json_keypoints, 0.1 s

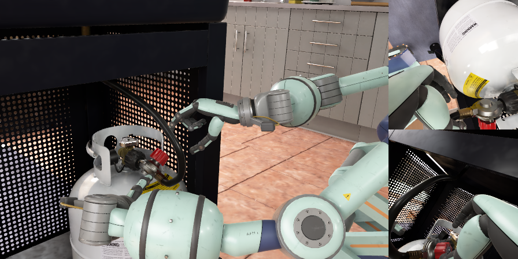R 522 317 627, 55 33 -77, 72 27 64, 33, tips 15 13 124, 15 80 125, 6 44 75, -10 40 66. L 529 420 537, 29 -93 23, 8 26 96, 44, tips 15 -18 124, 21 -76 125, 4 -77 125, -13 -77 122. Camera 67 973 922, 52 -79 -32, -83 -55 3
{"right": {"points": [455.8, 277.8, 718.3, 503.0, 309.9, 609.5, 541.5, 324.4, 643.5], "thumb": [15.0, 13.4, 124.5], "index": [15.0, 79.9, 125.4], "middle": [6.3, 43.5, 74.6], "ring": [-9.7, 40.0, 66.2]}, "left": {"points": [494.6, 531.6, 509.1, 531.7, 428.4, 567.5, 526.6, 411.6, 506.2], "thumb": [15.3, -17.5, 124.5], "index": [21.1, -76.0, 125.2], "middle": [4.2, -76.6, 125.4], "ring": [-12.7, -77.3, 121.7]}}

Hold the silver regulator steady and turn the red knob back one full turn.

{"right": {"points": [470.9, 271.4, 720.9, 505.1, 308.5, 608.8, 550.6, 312.2, 636.7], "thumb": [15.3, 13.2, 123.8], "index": [15.2, 79.8, 125.5], "middle": [5.6, 43.5, 74.2], "ring": [-9.7, 39.9, 66.5]}, "left": {"points": [504.3, 531.0, 511.0, 540.8, 426.6, 567.7, 535.3, 410.8, 505.6], "thumb": [15.5, -17.4, 124.5], "index": [21.0, -76.8, 125.5], "middle": [4.2, -76.6, 125.5], "ring": [-12.7, -77.1, 121.7]}}
